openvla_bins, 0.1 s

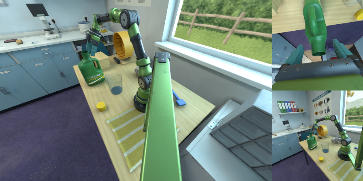R -345 -289 681, -42 83 36, 62 55 -56, 94. Camera 549, 0 -71 -71

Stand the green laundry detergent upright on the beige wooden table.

131 120 123 133 133 123 254
